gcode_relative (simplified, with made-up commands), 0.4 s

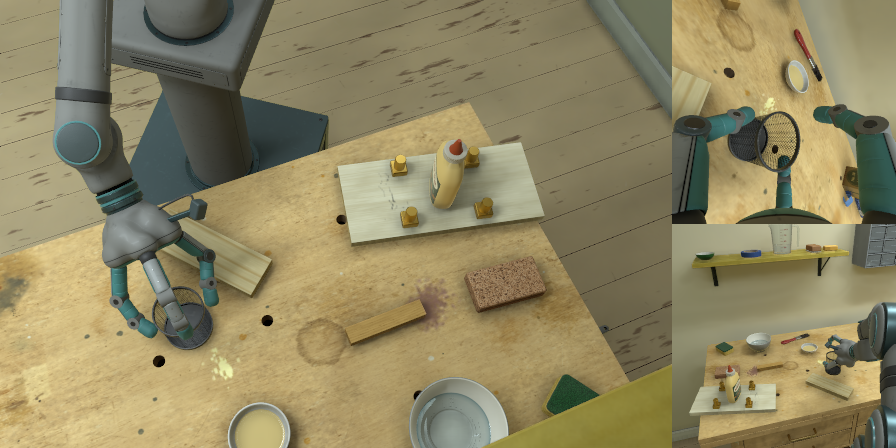R 227 -589 88, 56 -60 -58, -44 -80 41, 93, tips 0 -56 179, 49 28 179, -49 28 179. Camera 492 -785 1003, -8 40 -91, 97 25 2

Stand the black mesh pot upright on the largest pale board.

G91 G1 X-0.1 Y0.0 Z-0.5 A0.0 B0.0 C0.0 S62.1
M100 (thumb) 0.0 11.1 -2.7
M100 (index) -12.4 -7.6 -3.9
M100 (middle) 13.5 -7.8 -3.7
